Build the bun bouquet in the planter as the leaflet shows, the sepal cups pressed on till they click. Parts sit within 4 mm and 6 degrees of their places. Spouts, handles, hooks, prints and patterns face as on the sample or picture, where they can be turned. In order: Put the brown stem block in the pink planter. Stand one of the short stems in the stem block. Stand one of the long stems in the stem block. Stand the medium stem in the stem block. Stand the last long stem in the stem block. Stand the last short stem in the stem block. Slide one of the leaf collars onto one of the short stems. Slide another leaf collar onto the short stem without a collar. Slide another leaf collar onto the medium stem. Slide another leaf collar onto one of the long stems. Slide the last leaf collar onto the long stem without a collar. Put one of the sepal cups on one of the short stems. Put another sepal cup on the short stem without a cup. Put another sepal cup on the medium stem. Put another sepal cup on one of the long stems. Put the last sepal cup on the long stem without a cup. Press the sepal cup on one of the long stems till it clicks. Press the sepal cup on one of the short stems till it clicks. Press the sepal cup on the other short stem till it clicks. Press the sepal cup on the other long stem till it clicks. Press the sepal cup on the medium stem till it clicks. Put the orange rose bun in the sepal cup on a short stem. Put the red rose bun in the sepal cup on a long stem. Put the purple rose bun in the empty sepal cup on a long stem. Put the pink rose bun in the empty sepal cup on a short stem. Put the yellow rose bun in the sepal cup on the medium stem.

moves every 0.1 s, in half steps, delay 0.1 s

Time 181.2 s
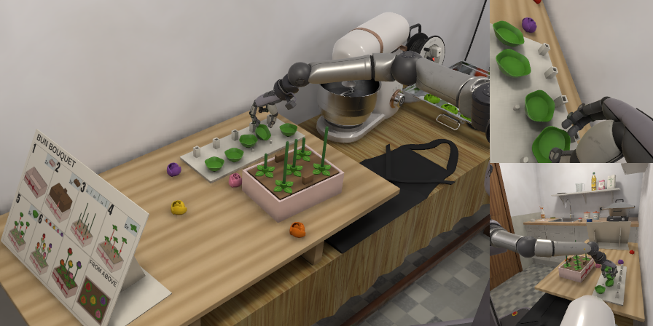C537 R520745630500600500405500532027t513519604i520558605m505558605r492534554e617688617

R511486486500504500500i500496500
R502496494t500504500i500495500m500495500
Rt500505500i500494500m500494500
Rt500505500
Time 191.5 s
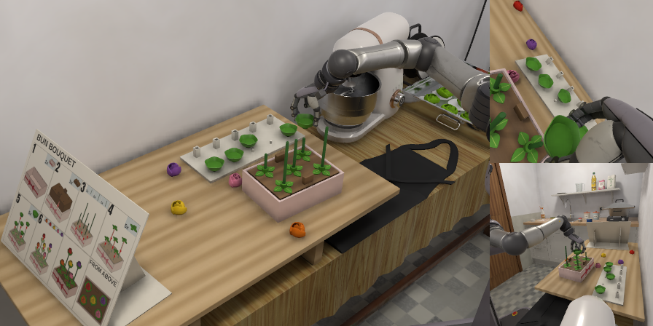C537 R545718593505599489425511566046t513507605i520566606m505565605r491536547e625682621

hold
hold
R502508496
R504520494500502498500
R504530492
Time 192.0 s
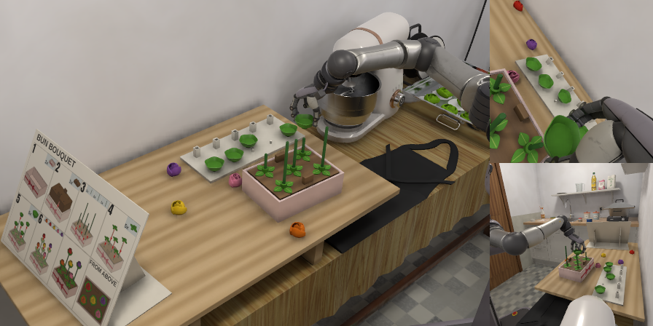C537 R545719593505599489425511566046t513507605i520566606m505565605r491536547e625682621

R504534492500504496500
R502528492
R502520494
R500512498
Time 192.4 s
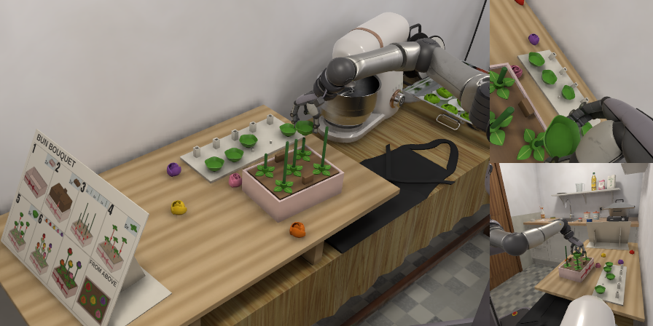C537 R546724592507599489427512567046t513507605i520566606m505565605r491536547e625683621

R500508500
R500506502
R500506502
R502506504
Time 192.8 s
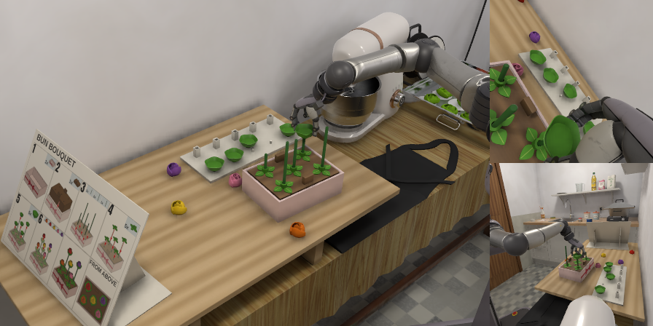C537 R545725592507599489427512567046t513507605i520566606m505565605r491536547e625683621

R502508502
R502508502
R502510498
R502510498
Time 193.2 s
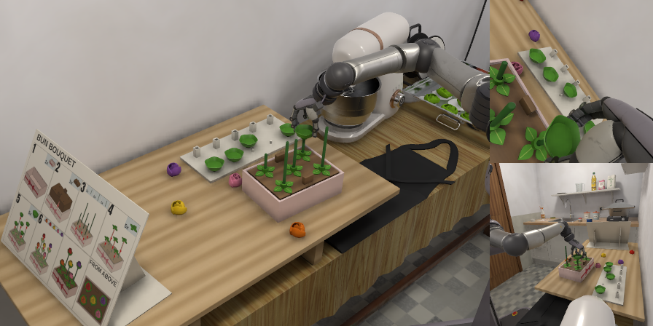C537 R546727593507599489427512567045t513507605i520566606m505565605r491536547e625683621

R502512500t500509499i500495499r500501500
Rt500509499i500494499m500495500
hold
hold
